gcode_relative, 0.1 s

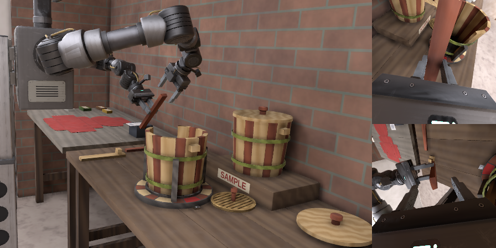R 530 -53 1139, -23 60 -77, 27 -72 -64, 80. L 499 30 1045, 29 -76 -59, -94 -35 -1, 32. Base. Camera -69 -1456 1311, 44 88 -20, 90 -44 6

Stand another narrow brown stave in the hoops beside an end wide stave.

T1 G91 G1 X-2.5 Y5.0 Z-6.6 A0.5 B-0.3 C0.0 S40.0
T2 G91 G1 X0.0 Y0.0 Z0.0 A0.0 B0.0 C0.0 S21.7
